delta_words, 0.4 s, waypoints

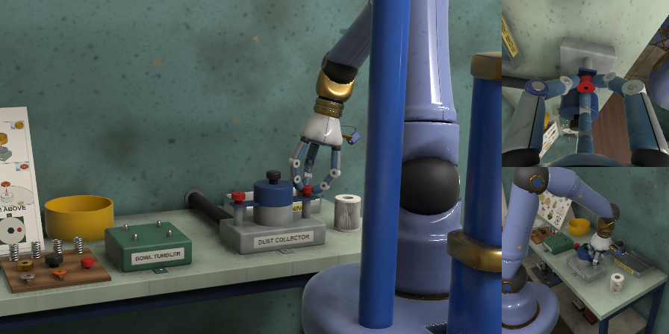R 122 407 1667, -24 97 -10, 8 -8 -99, 22, tips 0 -18 146, 16 10 145, -18 10 146. Base. Camera 521, 0 22 98, 100 -1 0

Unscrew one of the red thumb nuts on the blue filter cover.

R left 2 down 3 near 2 tipaway 0 close 1t500499500i500501500m499500500 B500500500
